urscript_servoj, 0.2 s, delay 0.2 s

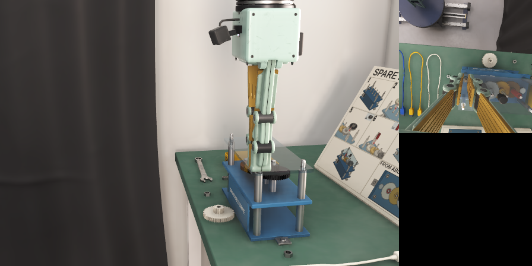R joints 50 39 107 0 34 -136, 508 -568 152, 0 0 -100, 100 -7 0, 12. Torso joints 202. Base. Camera -143 -348 370, 95 -17 -25, -18 -98 0
servoj([0.8719, 0.6806, 1.8725, 0.0037, 0.5883, -2.3755])
rq_move(238)
set_torso([0.202])
set_base([0.000, 0.000, 0.0000])

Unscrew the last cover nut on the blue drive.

servoj([0.8723, 0.6820, 1.8720, 0.0048, 0.5885, -2.9392])
rq_move(223)
set_base([0.000, 0.000, 0.0002])
